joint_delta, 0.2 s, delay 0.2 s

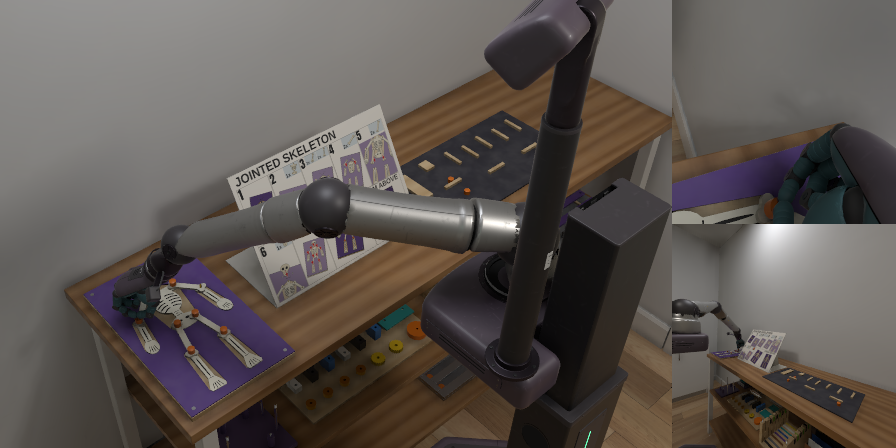R joints -51 79 -25 47 47 24 -24, 613 502 33, -1 0 -100, 76 65 -1, 0, tips 18 39 107, 19 52 108, 7 43 74, -10 40 66, -21 39 60. Torso joints 739. Base. Camera -569 975 1364, 57 -49 -66, -65 -76 0

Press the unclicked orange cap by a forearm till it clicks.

R506523509487501486497500t502515491i503486491m500500497r500500497l500500497 B500500500
